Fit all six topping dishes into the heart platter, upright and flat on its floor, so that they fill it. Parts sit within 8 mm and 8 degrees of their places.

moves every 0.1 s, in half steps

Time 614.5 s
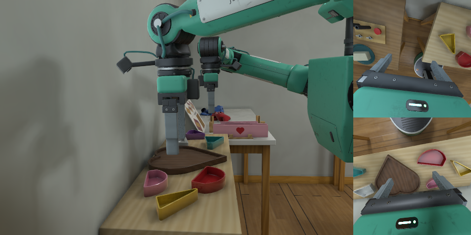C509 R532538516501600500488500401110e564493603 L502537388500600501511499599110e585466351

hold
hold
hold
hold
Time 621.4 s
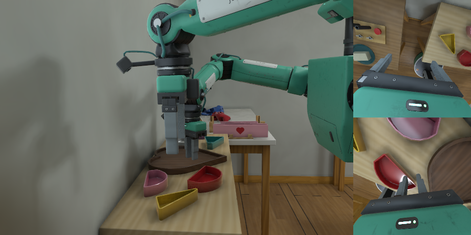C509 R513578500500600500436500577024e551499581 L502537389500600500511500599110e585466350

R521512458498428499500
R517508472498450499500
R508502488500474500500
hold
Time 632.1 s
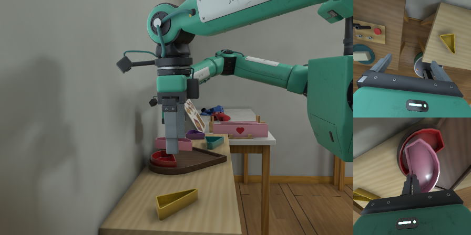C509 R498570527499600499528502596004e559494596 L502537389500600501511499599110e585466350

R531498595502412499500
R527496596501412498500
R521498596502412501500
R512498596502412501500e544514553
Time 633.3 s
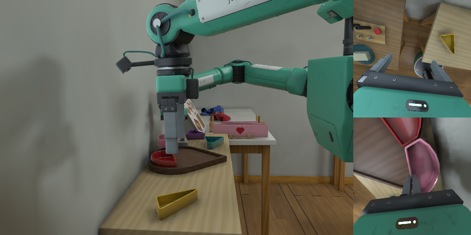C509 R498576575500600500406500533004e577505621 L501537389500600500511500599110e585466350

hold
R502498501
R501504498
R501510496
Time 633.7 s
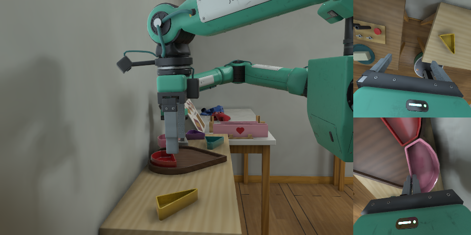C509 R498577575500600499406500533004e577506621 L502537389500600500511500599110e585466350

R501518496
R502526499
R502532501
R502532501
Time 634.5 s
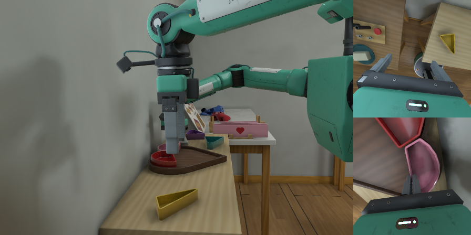C509 R498587575500600500406500533004e575510621 L502537389500600500511500599110e585466350

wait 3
R502498499
hold
hold
R502500499500498500520
hold
R502500499500500500500
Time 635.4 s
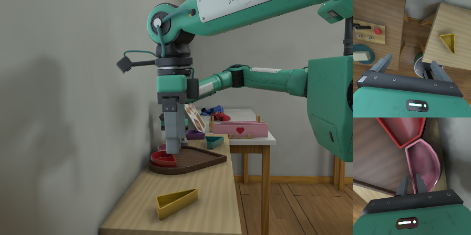C509 R498588574500600500405500533024e575510621 L502537389500600500511500599110e585466350

hold
R504484501
R504460501
R506446514e511476505
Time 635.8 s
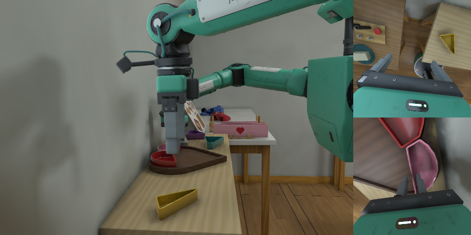C509 R498582575500600500406500533024e576509621 L501537389500600500511500599110e585466350

R509452538e523478515
R514466569500498500500e535492528
R521480596e544500534
R522492611500496500500e548504536
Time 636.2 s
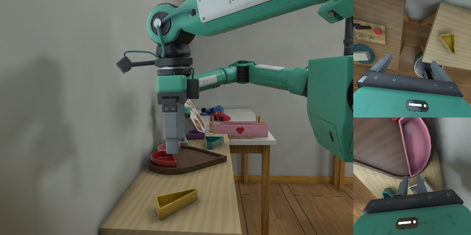C509 R501576592500600499405500532024e584506627 L502537389500600500511500599110e585466350

R523496616500494500500
R523498616
R524498614500496500500
R522498613
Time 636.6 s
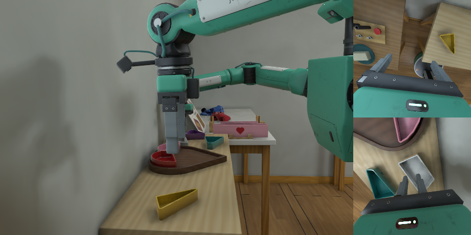C509 R506576617500600499404500528024e595508634 L502537389500600500511500599110e585466350

R522498613502496501500
R524498614502494501500e523504513
R524498614e518502510
R522502611500496500500
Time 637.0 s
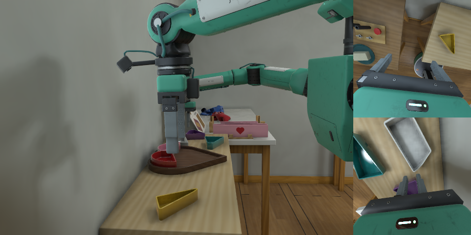C509 R510576640499600499403500525024e603510638 L502537389500600500511500599110e585466350

R522508611500496500500
R520512598502496501500
R516518572
R510514541
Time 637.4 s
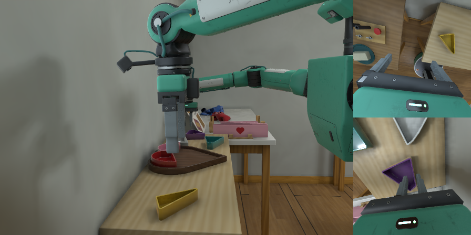C509 R515580662500600499403500523024e604513639 L502537389500600500511500599110e585466350

R504506514
R501498502
hold
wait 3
R501496496
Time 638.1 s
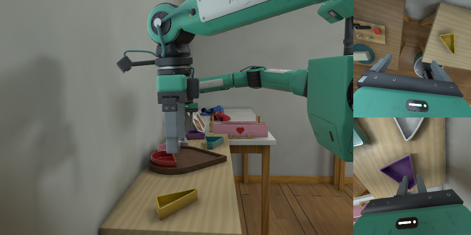C509 R515580663499600500403499523024e604513639 L502537389500600500511500599110e585466350

hold
hold
hold
R501516496
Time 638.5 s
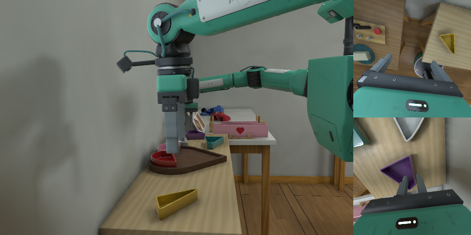C509 R515580663499600500403499523024e604513639 L502537389500600500511500599110e585466350

R499534496
R499540498
R499536498
R501528498
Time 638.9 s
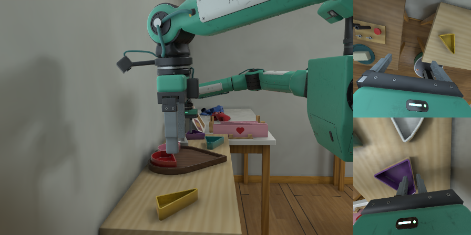C509 R514589663500600500403500523024e603516639 L502537389500600500511500599110e585466350

R502518499
R502508499
hold
hold
R502496499500500500476
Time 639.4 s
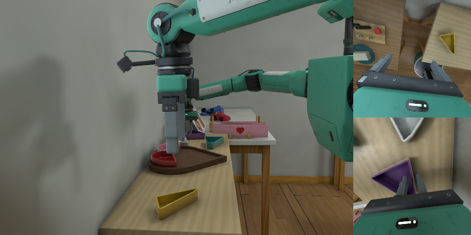C509 R514591663500600500403500523024e602517638 L502537389500600500511500599110e585466350

hold
hold
hold
R502494499
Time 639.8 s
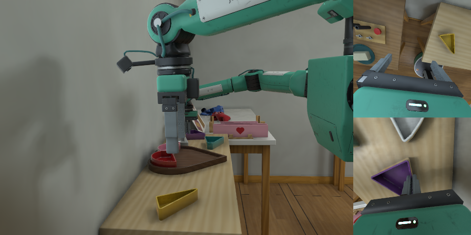C509 R514591663500600500403500523004e602517638 L502537389500600500511500599110e585466350

R502470499e492484498
R502442494
R506428468500510500500
R511430438500522500500
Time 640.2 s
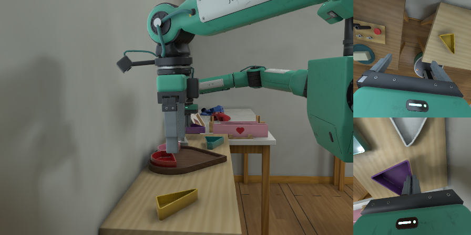C509 R515580658499600500404499528004e605513639 L502537389500600500511500599110e585466350

R514446412500532500500
R516466392500540500500
R516482379501542498500
R517492376499544498500e499488498
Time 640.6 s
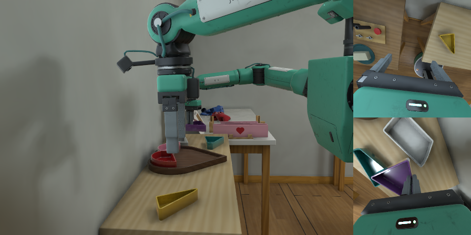C509 R518574634499600501417499555004e610510641 L502537389500600500511500599110e585466350

R517498376498544499500
R518498374498544499500
R518498374498544499500
R518498374498544499500
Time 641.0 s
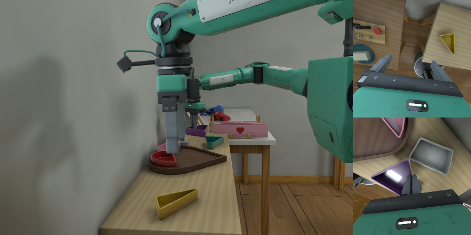C509 R521574607499600500440499580004e608508640 L502537389500600500511500599110e585467350

R518498374498544499500e458482481
R516498373498546499500
R518498374500546500500
R518500374500544500500
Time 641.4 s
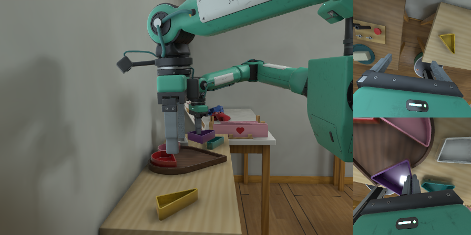C509 R524573579500600501471499596004e598505635 L502537389500600500511500599110e585466350

R517502376498544499500e436480462
R517506382498542499500
R514510406498532499500
R511512438498522501500
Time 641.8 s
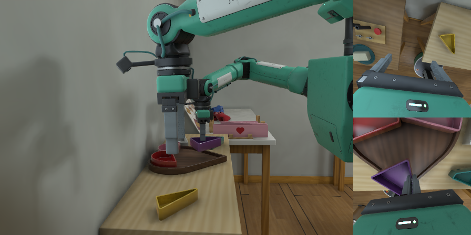C509 R527576556500600501499499600004e585502627 L501537389500600500511500599110e585466350

R506506473
R504500493
R502498501
hold
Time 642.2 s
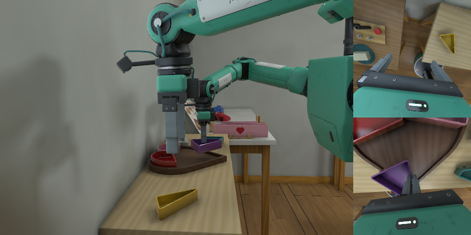C509 R527576554500600500502500600004e583502625 L502537389500600500511500599110e585466350

hold
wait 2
R501498502
hold
hold
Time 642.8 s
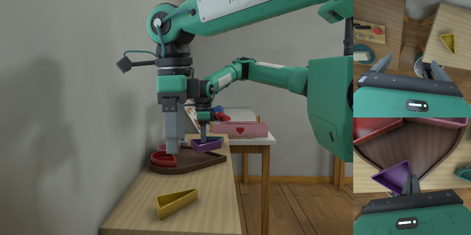C509 R527576554500600500502500600004e583502625 L502537389500600500511500599110e585466350

hold
R502502501
R499508502
R500518500
R502528501
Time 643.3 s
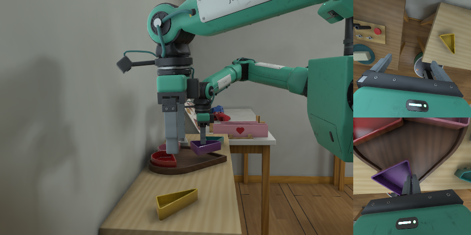C509 R527579554500600500501500600004e583503625 L502537389500600500511500599110e585466350

R502534501
R502534501
R502528501e490508493
R502518501
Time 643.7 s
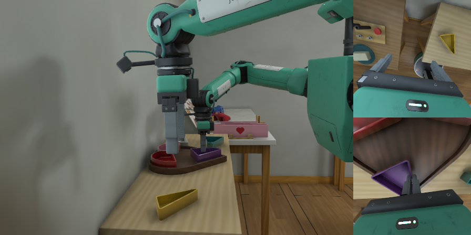C509 R527587554500600500501500600004e581506625 L501537389500600500511500599110e585466350

R502506501
hold
hold
R502500501500500500520
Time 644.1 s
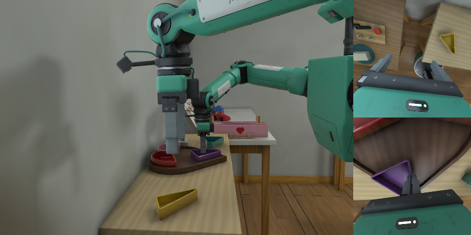C509 R527588554500600500502500600004e581506625 L502537389500600500511500599110e585466350

hold
hold
hold
R502484501
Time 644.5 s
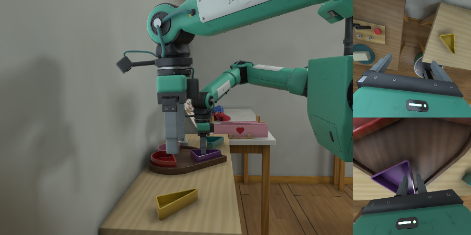C509 R527588554500600500502500600024e581506625 L502537389500600500511500599110e585466350

R502458501
R496444513
R487450536
R474466565500502500500
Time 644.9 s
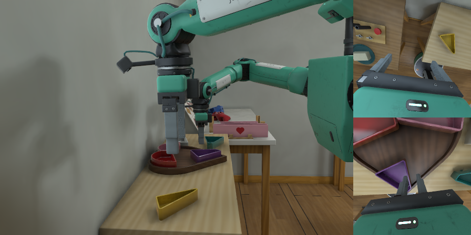C509 R524577560500600500502500600024e584503627 L502537389500600500511500599110e585466350

R459480592
R452490609500502500500e528504519
R451496613500504500500e517504512
R451500611
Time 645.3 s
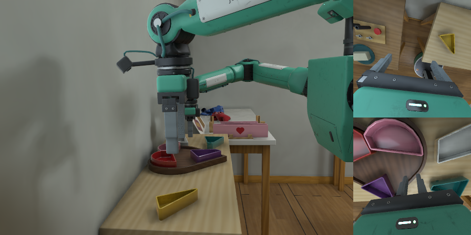C509 R515575580500600499504501600024e591504631 L502537389500600500511500599110e585466350

R451508611502502501500
R457514598502502501500
R469518572
R483516543
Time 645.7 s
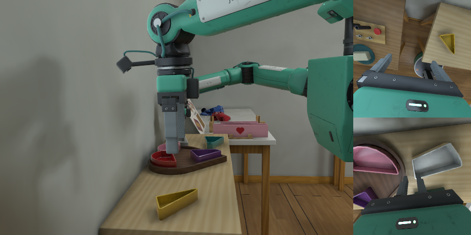C509 R506578601500600499505501600024e592507632 L501537389500600500511500599110e585466350

hold
R499500502
R501498498
hold
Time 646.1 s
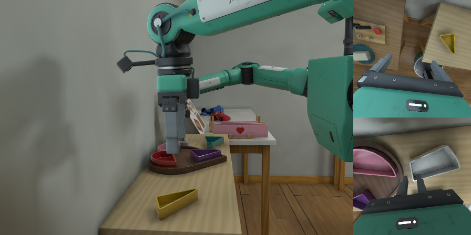C509 R505580603500600500505500600024e591508632 L502537389500600500511500599110e585466350

hold
R502518499
R502536499500502500500
R502542499e487512494
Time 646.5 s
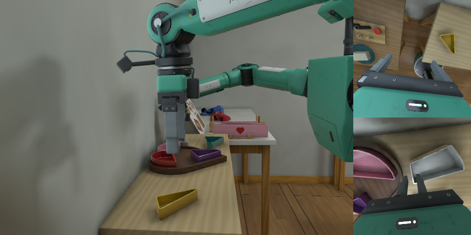C509 R505585603500600500506500600024e591510632 L502537389500600500511500599110e585466350

R501538498e489512495
R502530499e489510495
R502520499
R502508501
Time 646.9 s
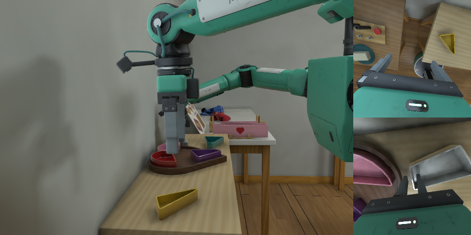C509 R505591603500600500506500600024e589511631 L502537389500600500511500599110e585466350

hold
hold
hold
R502498499500500500477
hold
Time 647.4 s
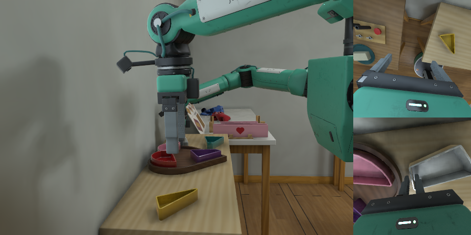C509 R505591603500600500506500600006e589512631 L502537389500600500511500599110e585466350

hold
hold
R502482501
R502456501
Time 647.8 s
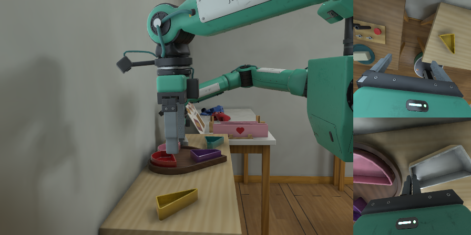C509 R505589603500600500506500600004e590511631 L501537389500600500511500599110e585466350

R514434490
R535426473502498501500
R546436460502476501500
R544456453500438500500
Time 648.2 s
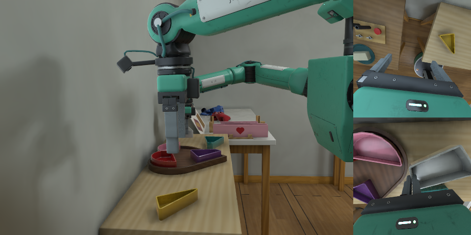C509 R512576596499600500491500600004e595507634 L502537389500600500511500599110e585466350

R536478452501414498500e506492502
R526490449501404498500e495494496
R522496448500402500500e486496491
R518498449500402500500e484498491
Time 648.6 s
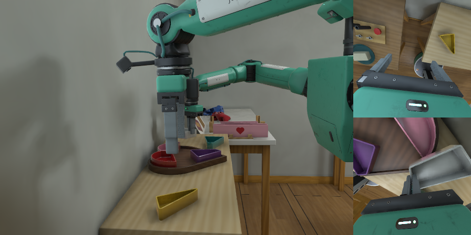C509 R517574585500600499426500568004e595505634 L501537389500600500511500599110e585466350

R511496451502402501500e477498487
R506496454502404501500e475502486
R500498454500404500500e470504482
R494498452500402500500e467500479
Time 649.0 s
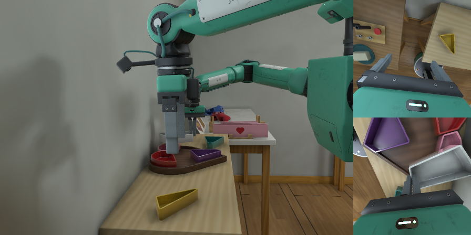C509 R517574575501600500400501498004e590506631 L502537389500600500511500599110e585466350

R487496452500402500500e463498476
R484496455499402502500e462500474
R478498456499402502500e461502471
R474496456499404502500e457506468
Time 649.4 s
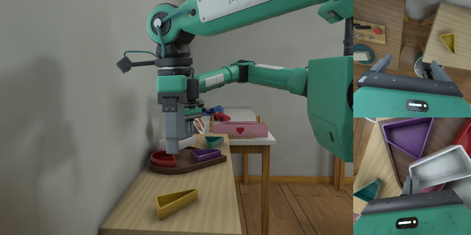C509 R513574565500600500429500430004e582505626 L502537389500600500511500599110e585466350

R470498455499404502500e456506466
R467502456499404502500e457506464
R469508463499416502500e461506465
R476510476499440502500e472508475
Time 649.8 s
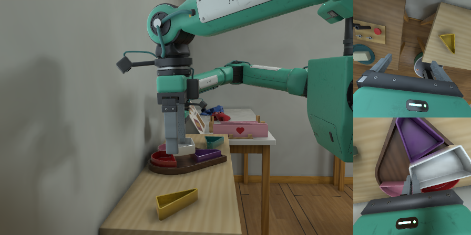C509 R505576556500600500488500401004e574506618 L501537389500600500511500599110e585466350

R485508487499466502500e482510484
R495502494498486501500
hold
R504496501498500499500
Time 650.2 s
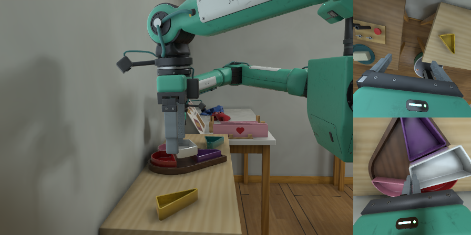C509 R504577555499600500499500400004e572507617 L502537389500600500511500599110e585466350

hold
R500500500
R498504501498500499500
R499512502
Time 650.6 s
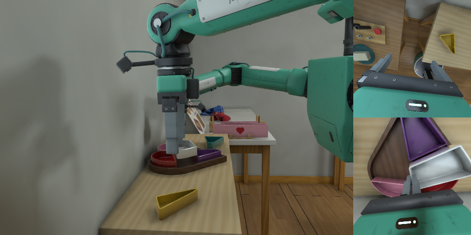C509 R503577555500600500499500400004e571508616 L502537389500600500511500599110e585466350

R501524502
R502532501
R502536501
R502530501
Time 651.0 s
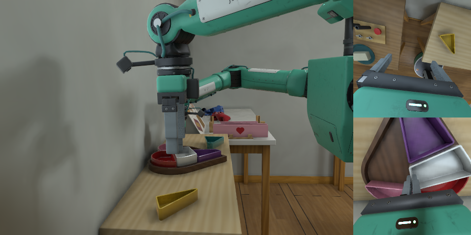C509 R503585555500600499499499400004e571511616 L501537389500600500511500599110e585466350

R502522501
R502512499498498501500
hold
hold
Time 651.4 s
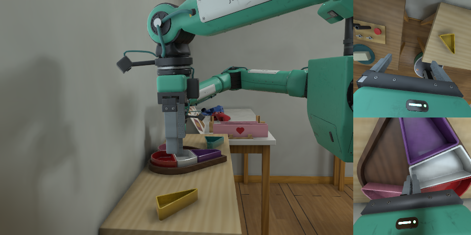C509 R503588555500600499499499400004e570513616 L502537389500600500511500599110e585466350

R504502501500500500520
hold
hold
R502498501
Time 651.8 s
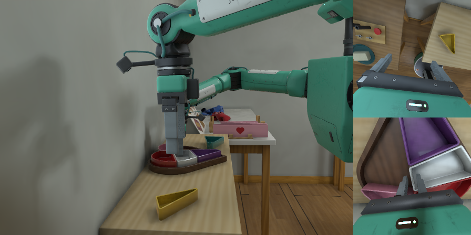C509 R503588555500600499500499400024e570513616 L502537389500600500511500599110e585466350

R502492501
R502470501
R503446505500502500500
R513444525500518500500
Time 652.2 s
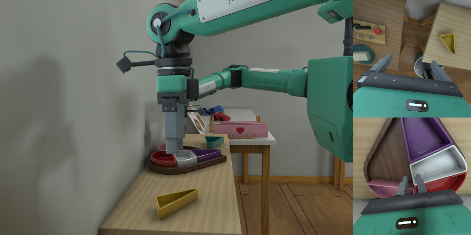C509 R504581556500600499497499400024e571511617 L501537389500600500511500599110e585466350

R528458551500536500500e538476533
R542474582500556500500
R553486606501574498500
R559494614501580498500
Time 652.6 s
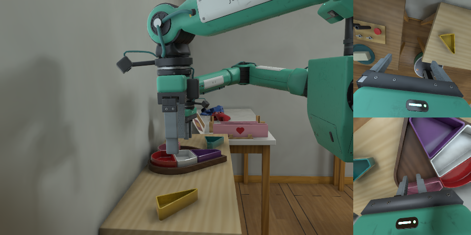C509 R513576575500600499452499413024e585508628 L502537389500600500511500599110e585466350

R559496614500580500500
R559498614500580500500e590506548
R558500612501580498500
R558504610501580498500
